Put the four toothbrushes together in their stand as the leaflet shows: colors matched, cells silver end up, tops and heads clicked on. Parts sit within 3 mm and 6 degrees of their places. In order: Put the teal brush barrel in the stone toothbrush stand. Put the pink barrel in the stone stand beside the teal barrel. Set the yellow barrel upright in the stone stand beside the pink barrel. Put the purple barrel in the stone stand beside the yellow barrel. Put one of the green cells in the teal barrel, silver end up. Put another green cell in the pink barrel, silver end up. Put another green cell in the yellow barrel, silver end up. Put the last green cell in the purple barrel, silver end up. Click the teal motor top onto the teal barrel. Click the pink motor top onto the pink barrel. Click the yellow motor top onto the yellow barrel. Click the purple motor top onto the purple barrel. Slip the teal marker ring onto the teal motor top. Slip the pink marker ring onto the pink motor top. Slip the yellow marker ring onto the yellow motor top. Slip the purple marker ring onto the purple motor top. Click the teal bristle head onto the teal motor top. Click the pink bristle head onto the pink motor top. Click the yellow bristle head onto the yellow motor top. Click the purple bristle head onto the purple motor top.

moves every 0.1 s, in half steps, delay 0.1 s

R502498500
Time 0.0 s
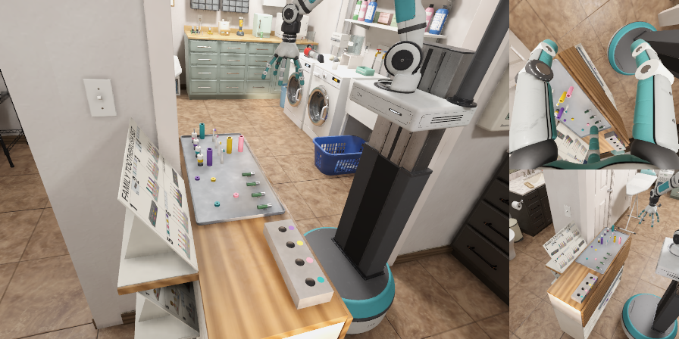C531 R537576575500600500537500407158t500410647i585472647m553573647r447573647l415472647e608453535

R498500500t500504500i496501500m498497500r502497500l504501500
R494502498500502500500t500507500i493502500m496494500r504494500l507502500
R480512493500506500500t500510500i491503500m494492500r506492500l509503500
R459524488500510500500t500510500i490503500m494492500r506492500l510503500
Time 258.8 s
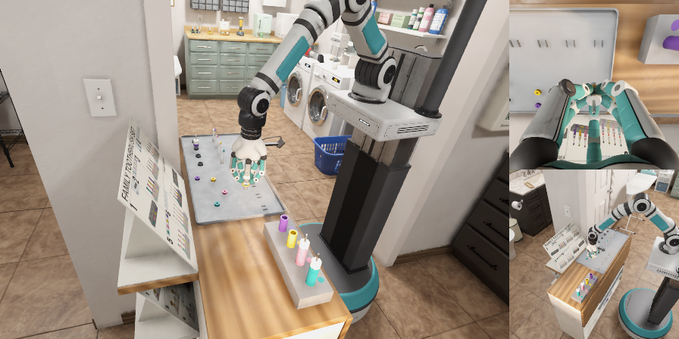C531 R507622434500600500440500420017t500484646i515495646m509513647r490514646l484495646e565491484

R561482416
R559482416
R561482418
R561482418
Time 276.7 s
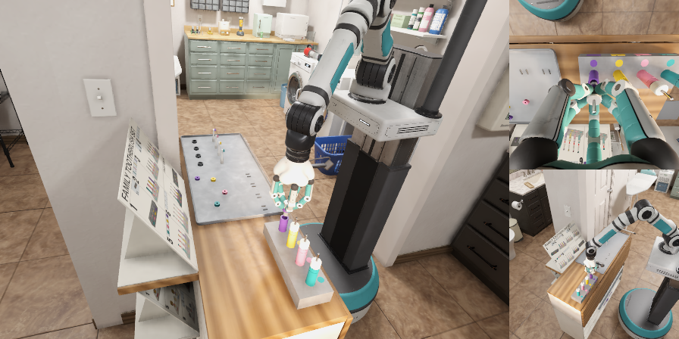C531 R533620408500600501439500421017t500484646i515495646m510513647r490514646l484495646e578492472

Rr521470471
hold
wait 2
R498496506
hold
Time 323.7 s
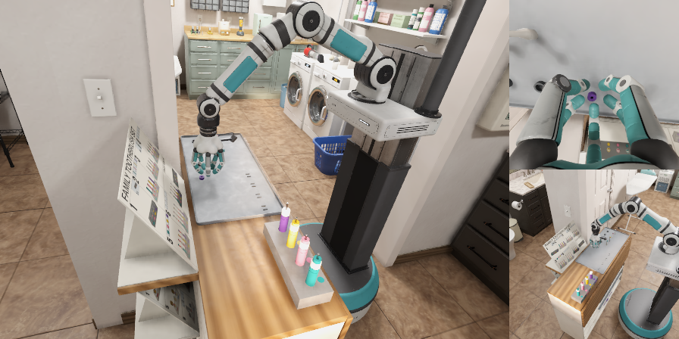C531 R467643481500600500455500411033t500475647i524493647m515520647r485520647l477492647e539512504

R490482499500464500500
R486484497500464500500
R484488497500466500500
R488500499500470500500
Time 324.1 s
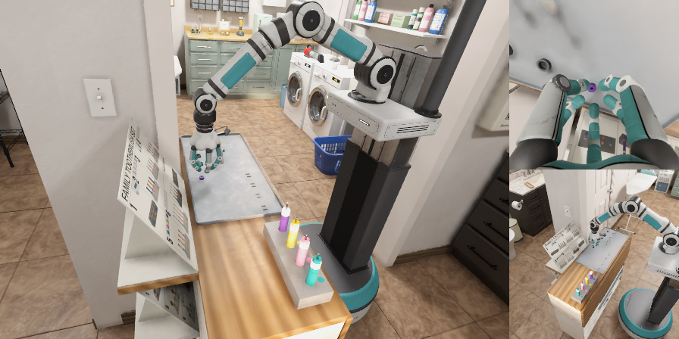C531 R464640480500600500482500402033t500475647i524493647m515520647r486520647l477492647e539512504

R492508498500474500500
R496506500500484500500
R500502500498492500500
hold
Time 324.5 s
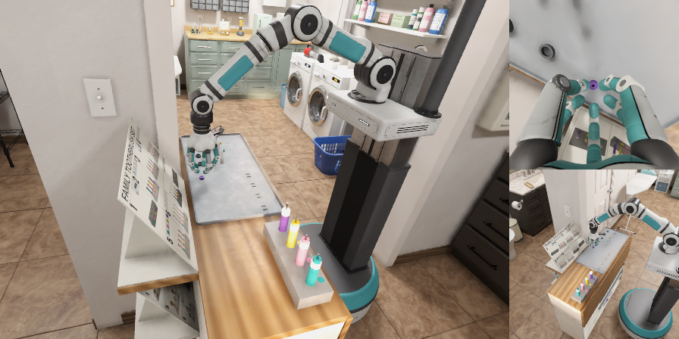C531 R462641479500600500498500400033t500475647i524493647m515520647r486520647l477492647e538515503

R502500502
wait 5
R500500502
R500504502
R498518502
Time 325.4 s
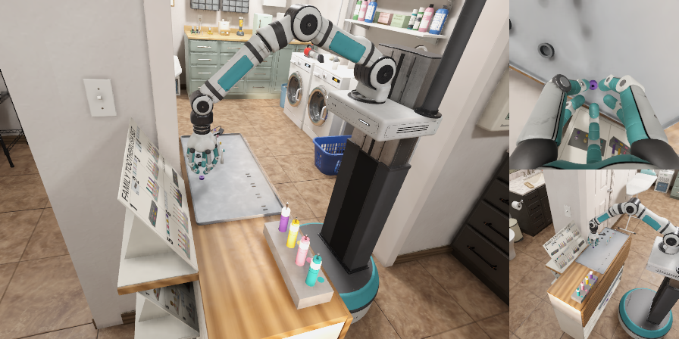C531 R462642479500600500498500400033t500475647i524493647m515520647r486520647l477492647e538515503

R496530500
R498534500
R502532502
R502520502
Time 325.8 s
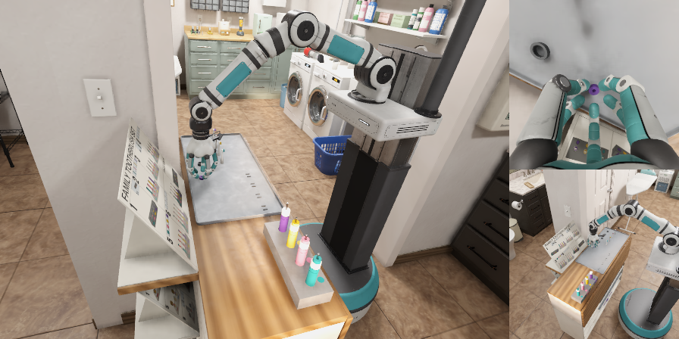C531 R461648479501600500498500400033t500475647i524493647m515520647r486520647l477492647e536520503

R502508502
R502502502
hold
hold
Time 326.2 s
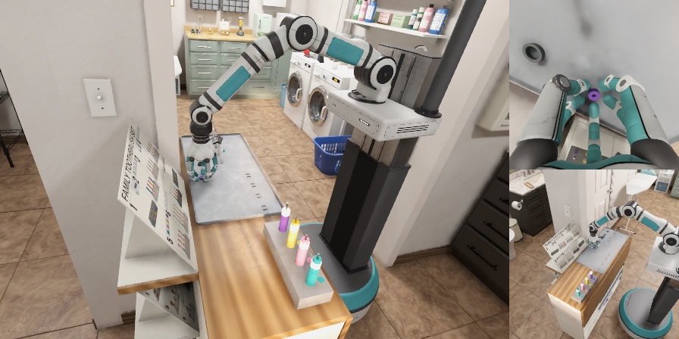C531 R461650479500600500498500400033t500475647i524493647m515519647r486520647l477492647e535522503

Rt500504500i496501500m497497500r502497500l503501500
R502504502t500505500i495501500m496496500r503496500l505502500
Rt500506500m496496500r503496500
R502504502500500500500t500505500i495502500m497495500r503496500l505502500
Rt500505500i495502500m497495500r503496500l505502500
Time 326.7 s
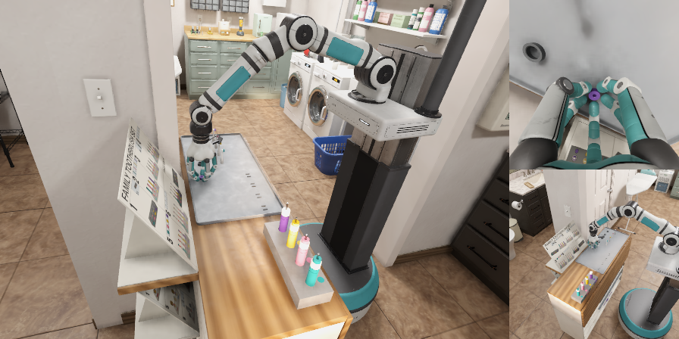C531 R461650479500600500498500400022t500482647i519494647m511515647r489516647l481494647e535522503

Rt500505500i495502500m497495500r503496500l505501500
Rt500505500i495502500m497496500r503496500l505502500
Rt500501500i495502500m499500500r503495500l501500500
Rt500503498i496501497m497496497r503496497l505501497
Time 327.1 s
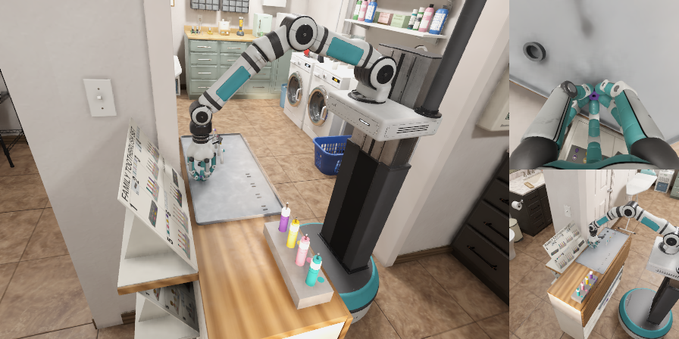C531 R461650479500600500498500400015t500485648i515495648m509512648r491513648l485495648e535522503

Rt500505497i494502496m495494496r504495496l507502496
Rm496494496
Rt500504498m496495497l506502497
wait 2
R504498502
R506490502
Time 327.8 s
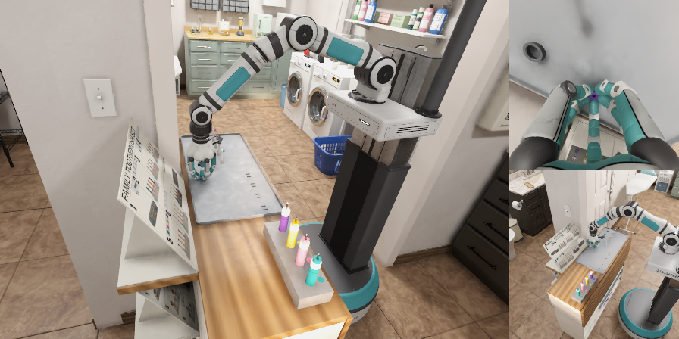C531 R461650479500600500498500400014t500485647i515495647m509512647r491512647l485495647e535522503

R512472493500502500500
R521454481500504500500
R544450457500508500500
R562454438500512500500
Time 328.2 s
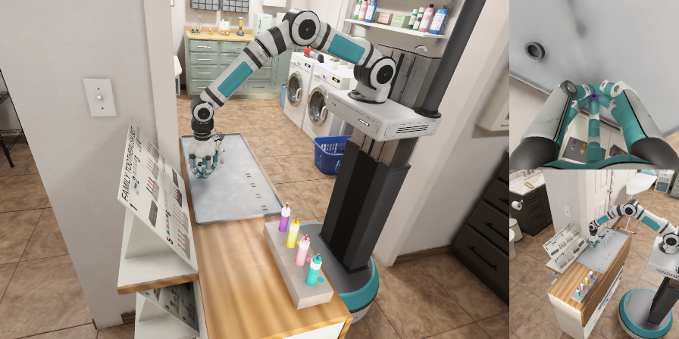C531 R464644476500600500496500400014t500485647i515495647m509512647r491512647l485496647e540513500

R570458430500516500500
R572460428500518500500
R572462428500520498500
R572462428500520498500
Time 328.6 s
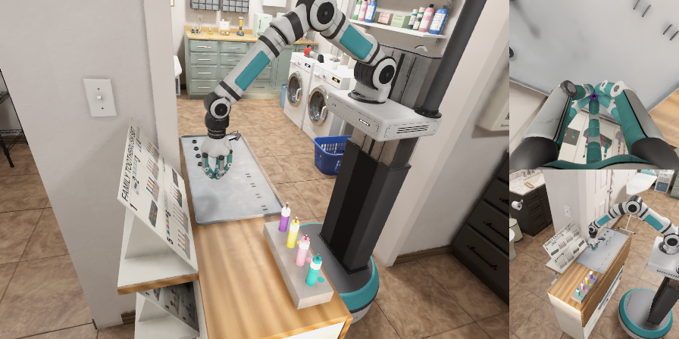C531 R480635460499600500484500401014t500485647i515495647m509512647r491512647l485496647e549502493

R572460428500520500500
R572460428498522500500
R572460430498522498500
R572462430500522498500
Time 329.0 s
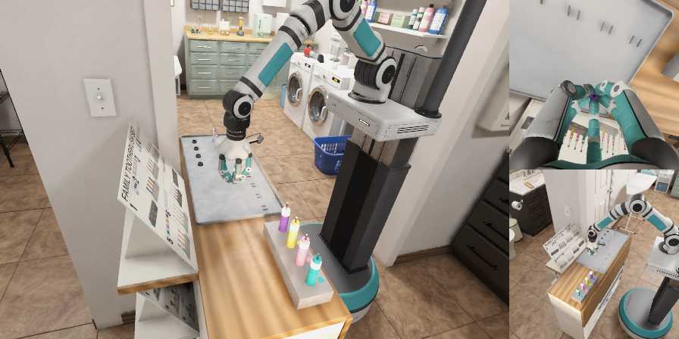C531 R494628446499600500469500405014t500485647i515495647m509512647r491512647l485496647e557496488

R572462430500522498500
R572460430500520500500i495501497m497495497r504496497l506500497
R572460430498518500500
R572460428498518498500
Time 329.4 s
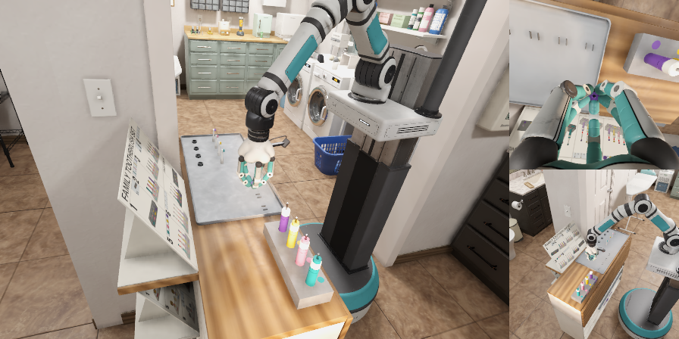C531 R511619430500600501454500411014t500485647i515495647m509512647r491512647l485495647e568490483

R572460430500518498500
R568466432500514500500
R559486442500510500500
R546508457498508498500
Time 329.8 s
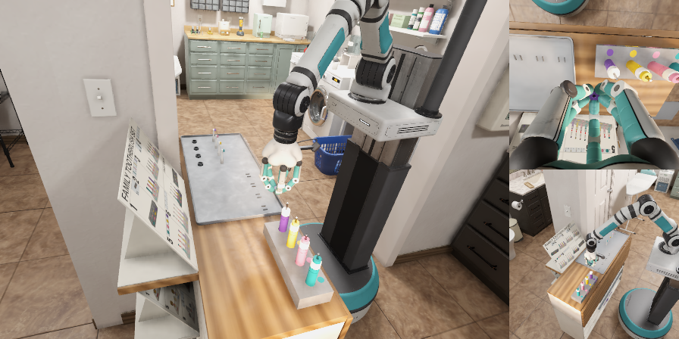C531 R526611414499600500443500418014t500485647i515495646m509511647r491512646l485495647e577487478

R523516479
R506512496
R500506502500500500500
R502500504
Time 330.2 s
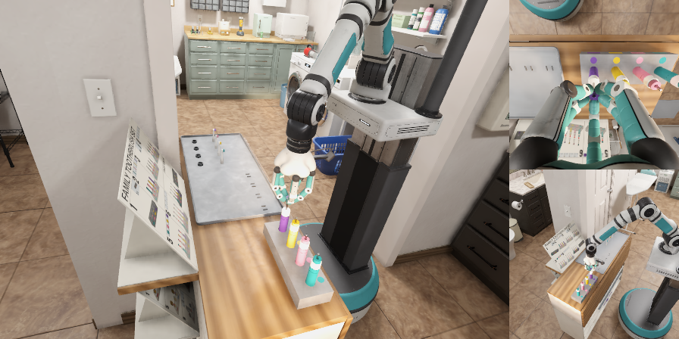C531 R533614408500600500440500420014t500485647i515495646m509511647r491512646l485495647e579489475

hold
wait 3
R500498504
hold
hold
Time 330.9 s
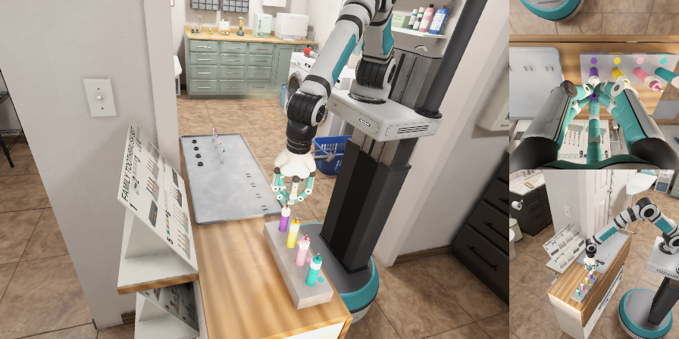C531 R533614408500600500440500420014t500485647i515495646m509511647r491512646l485495647e579489474

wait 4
R502500502m496496497r503497498l505501497
R502502502
R502506502
R502508502
R502508502
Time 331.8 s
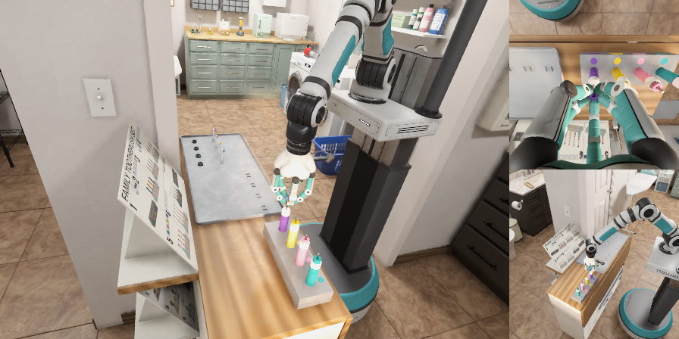C531 R533615408500600500440500420014t500485647i515495646m509512647r491512646l485495646e579490474

R500508504
R500508504
R500508502
R502510502
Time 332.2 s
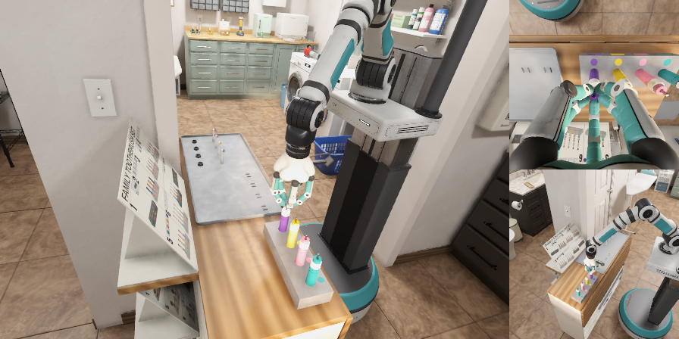C531 R533618408500600500440500420014t500485647i515495646m509512647r491512646l485495646e578491473

R502510502
R502510504
R500508504
R500508504
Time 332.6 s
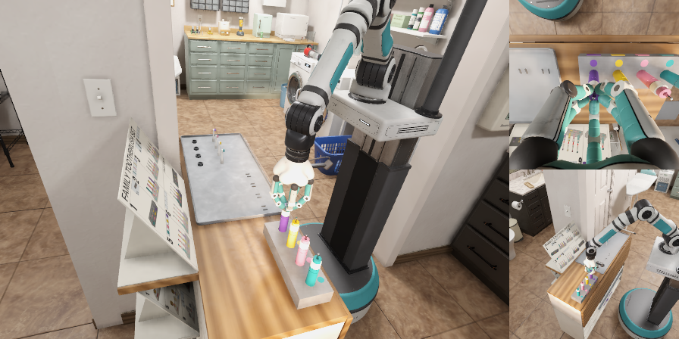C531 R533620408500600500440500420014t500485647i515495646m509512647r491512646l485495646e577492472

R502506502
Rt500505497m496495497r502496498l505501498
hold
hold
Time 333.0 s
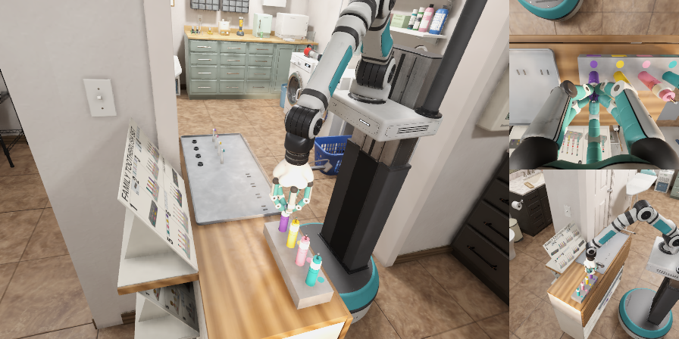C531 R533622408500600500440500420014t500485647i515495646m509512647r491512647l485495646e577493472

Rt500502499i498501499m498497499r502498499l503501499
Rt500500501i500500501m501500500r501500500l500500499
Rt500499500i501500500r500501500
Rm501501500l499500500
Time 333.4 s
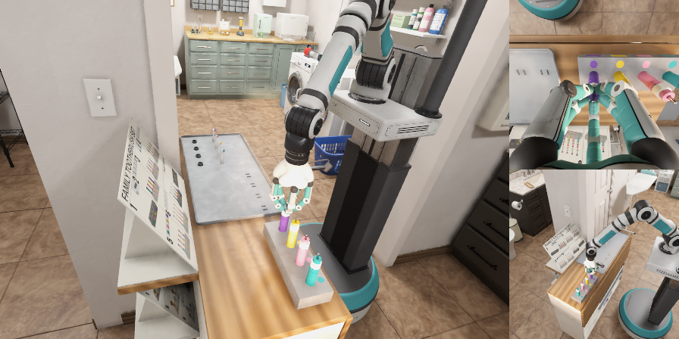C531 R533622408500600500440500420015t500484647i516495647m509512647r490513647l484495647e577493472

Rt500499499i501500499r499501499
Rt500499500i501499500m501501500r499501500l499499500
Rt500495500i505498500m503504500r497504500l495498500
Rt500494500i506498500m503506500r497505500l494498500
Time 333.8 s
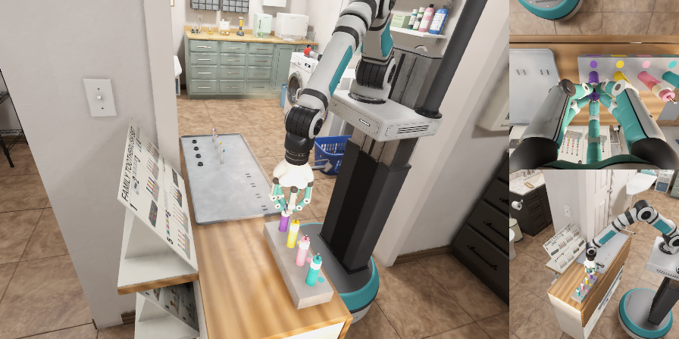C531 R533622408500600500440500420018t500483647i516495646m510513647r490514646l483495647e577493472

Ri505499500
Rl498499500
hold
hold
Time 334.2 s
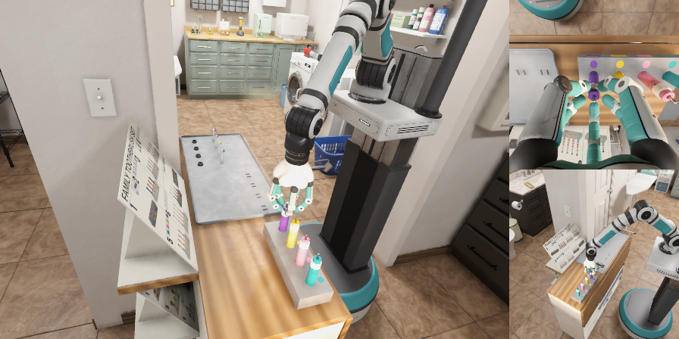C531 R533622408500600500440500420029t500477647i522493647m513519647r487519646l478493647e577493472

R500494502
R500488502
R498472508
R495448518
R482444541
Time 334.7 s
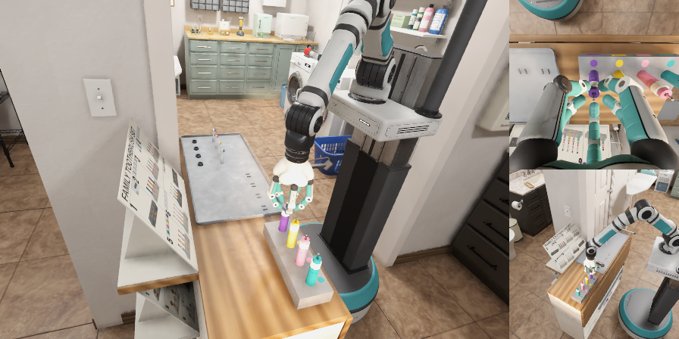C531 R532619408500600500440500420030t500477647i522493647m513519647r487519647l478493646e577491473

R466464572500498500500
R455488593
R450502597500498500500
R450510597500498500500
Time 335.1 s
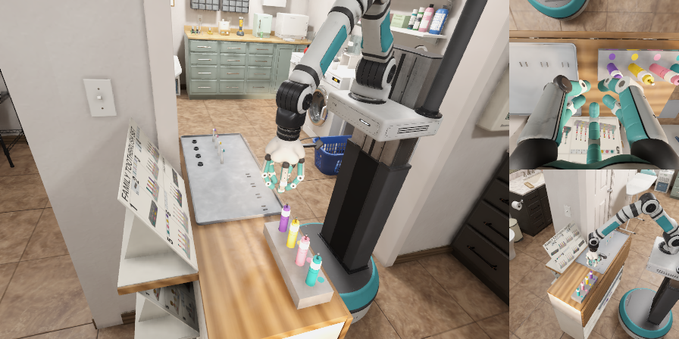C531 R525612422500600500441500419030t500477647i522493647m513519647r487519647l478493646e577484482

R452512599500498500500
R454512599500496500500
R454510599
R452510599502498502500
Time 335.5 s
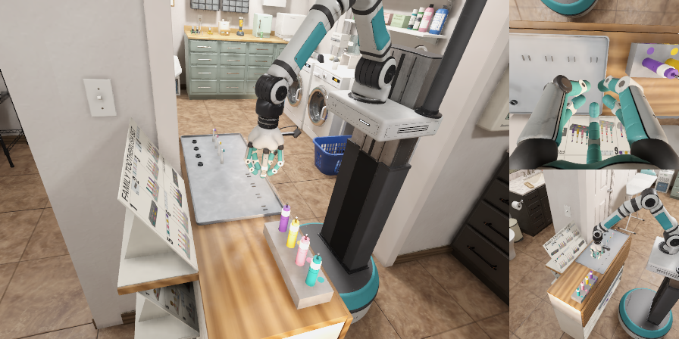C531 R512615445501600499443500418030t500477647i522493647m513519647r487519647l478493646e570482493

R452510599502498502500
R452512599502496500500
R452512599500496500500
R452512599
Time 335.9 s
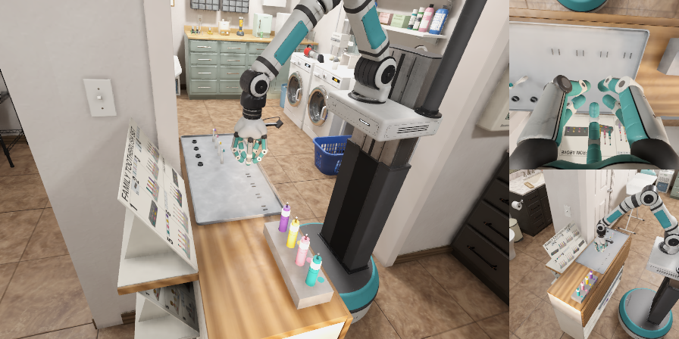C531 R502617464501600500445500417030t500477647i522493647m513519647r487519647l478493646e565483500

R452510599502498502500
R452512599502496502500
R452512597
R452512599500498500500
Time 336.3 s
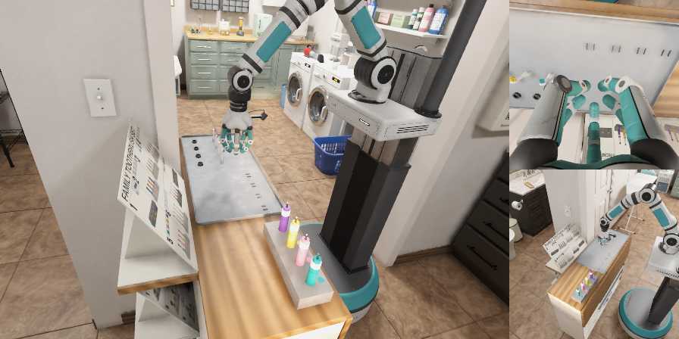C531 R491620485500600500447500415030t500477647i522493647m513519647r487519647l478493646e558485508

R452512599
R459520587
R470534566502498502500
R482536539
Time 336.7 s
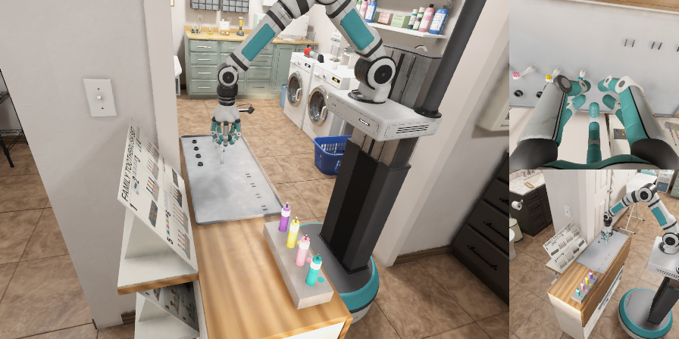C531 R480624506501600499447500415030t500477647i522493647m513519647r487519647l478493646e551490518

R493524516
R500510502
R502502500
hold
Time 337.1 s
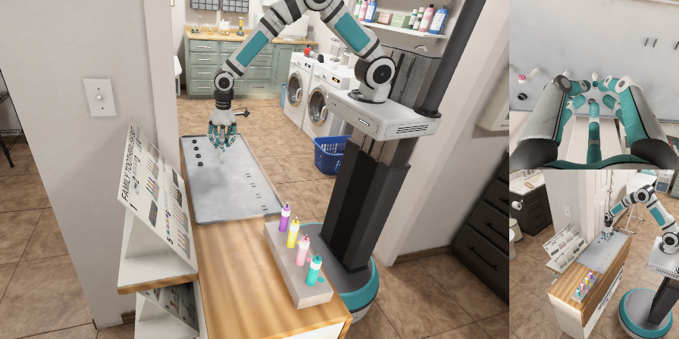C531 R477630511500600500448500414030t500477647i522493647m513519647r487519647l478493646e547494519

hold
hold
R502498500
hold
R502498500
hold
R502498500
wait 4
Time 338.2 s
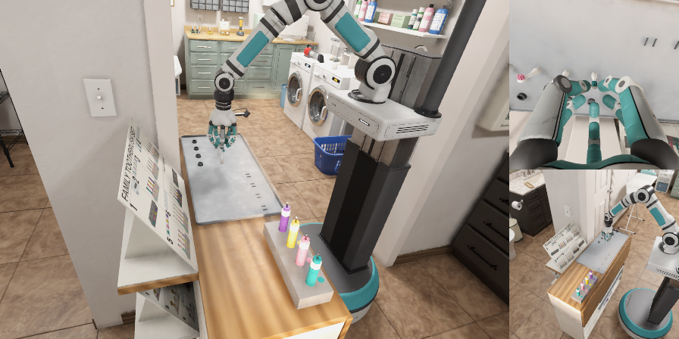C531 R477630511500600500448500414030t500477647i522493647m513519647r487519647l478493646e547494519

hold
R502504502
R502514502
R504538500
R504560500500498500500
R502572502
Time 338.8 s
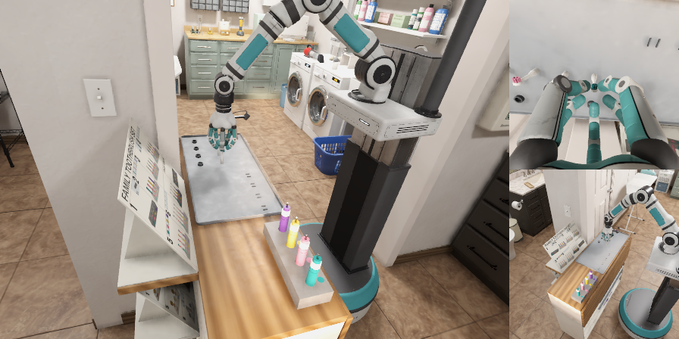C531 R477634511500600500448500414030t500477647i522493647m513519647r487519647l478493646e546496519

R502568502
R502546502
R502520500
hold
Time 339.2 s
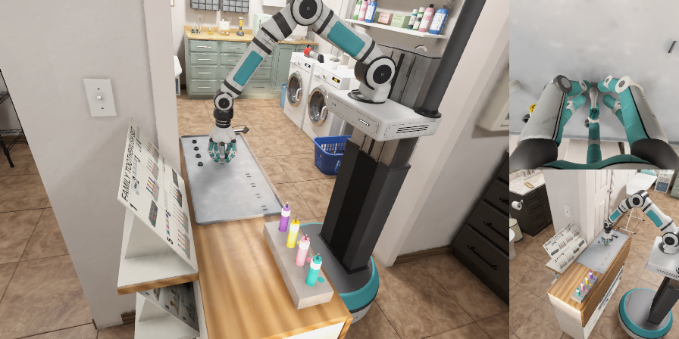C531 R477648511500600500449501414030t500477647i522493647m513519647r487519647l478493646e540505518

R502500502
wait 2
Rt500502500i498500500m499497499r501499500l501501500
Rt500505500i495501500m497495499r503496500l504502500
Rt500505500
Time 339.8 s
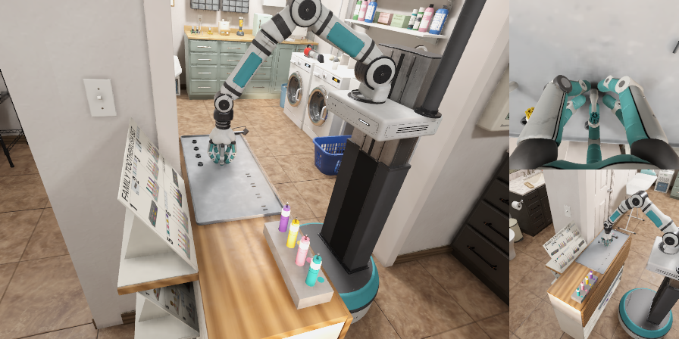C531 R477649511500600500449500414029t500478647i522493647m513519647r487519647l478493646e539506518

R502498500t500505500i495502500m497496500r503496500l505502500
Rt500505500i495502500m497496500r503496500l505501500
Rt500505500i495502500r503496500l505501500
Rt500505500i495502500m497496500r503495500l505502500
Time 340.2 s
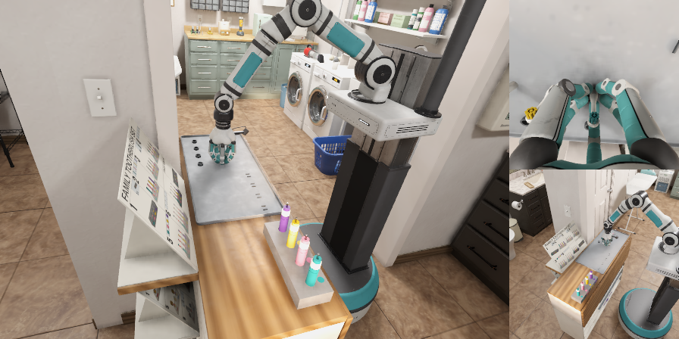C531 R477649511500600500449500414017t500484647i516495647m510513647r490514647l483495647e539506518

Rt500505500i495502500m497496500r503495500l505502500
Rt500500499i494502500m497496500r503495500l505502500
Rt500502499i497501499m499499499r501498499l502501499
Rt500505497i494502496m496495496r504494496l506502496
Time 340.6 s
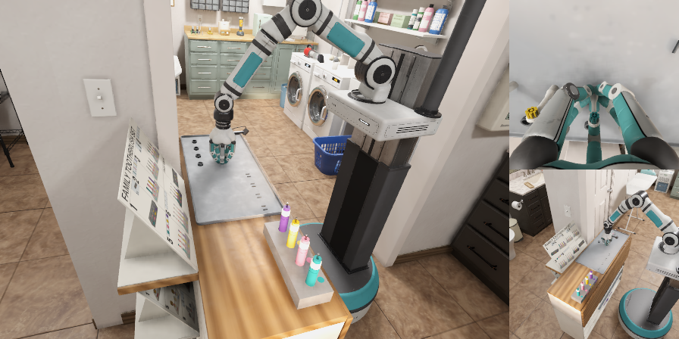C531 R477649511500600500449500414010t500487648i512496648m508511648r492511648l487496648e539506518

Rt500509496i490503493m494492494r507491493l510503493
R502498502t500511494i487504491m492489492r509488491l513504491
R502492502t500510495l513504493
R502482500i488504493r507488492l512504493
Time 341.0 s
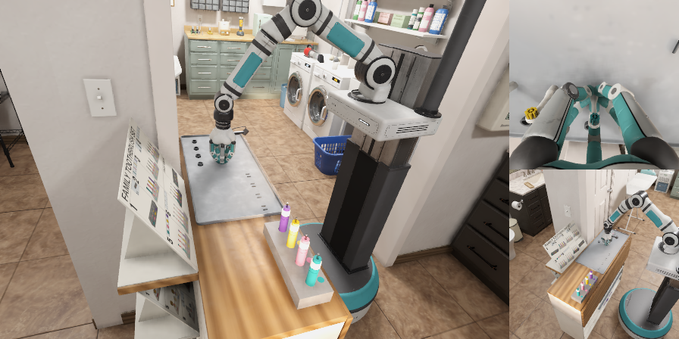C531 R477649511500600500449500414008t500488647i511497647m507510646r493511647l488496646e540505518

R506458492m493490493
R511440477
R525444446
R539462420
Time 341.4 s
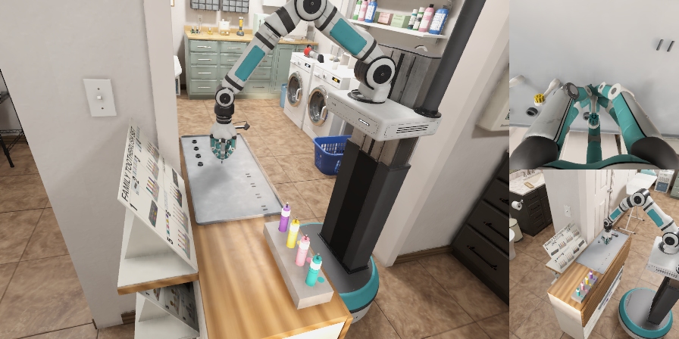C531 R478641508500600500449500414008t500488647i511496647m507510646r493510647l488496647e543500517

R544472405
R544474403
R544474403
R544474403498502500500
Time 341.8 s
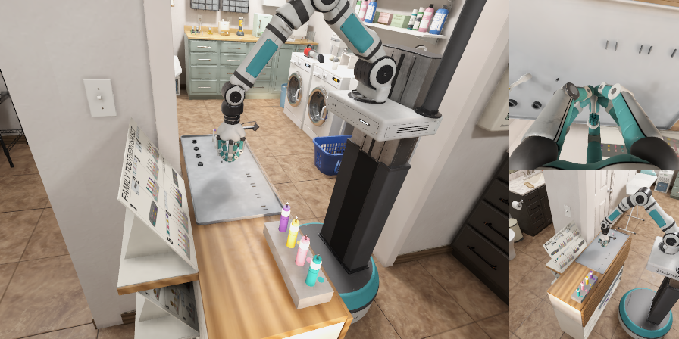C531 R488634489500600501449500414008t500488647i511496647m507510646r493510647l488496647e550493508

R544474405
R546476405
R544474403
R542474405
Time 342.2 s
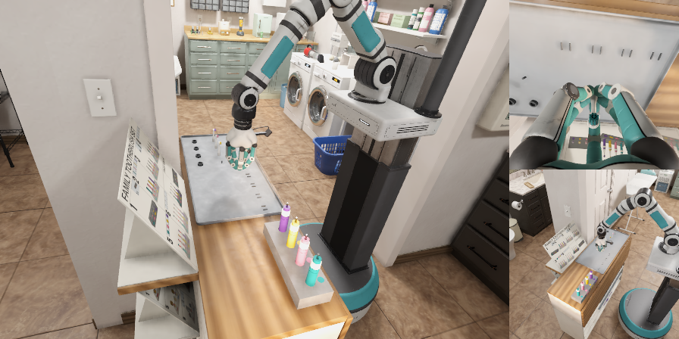C531 R498629467499600500448500414008t500488647i511496647m507510646r493510647l488496647e558489498

R544474405m494490494r506487492
R544474405
R544474405
R542474405
